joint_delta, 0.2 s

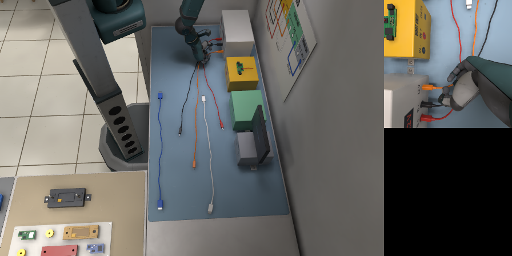R joints 20 69 129 -44 138, 426 -120 50, 84 12 -53, -44 -40 -80, 8, tips 18 31 106, 18 63 108, 6 43 75. Torso joints 847. Base. Camera -171 -873 1076, 26 39 -88, 85 -53 1

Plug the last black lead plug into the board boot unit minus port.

R540504539443379502t500498500i500501500m500500501
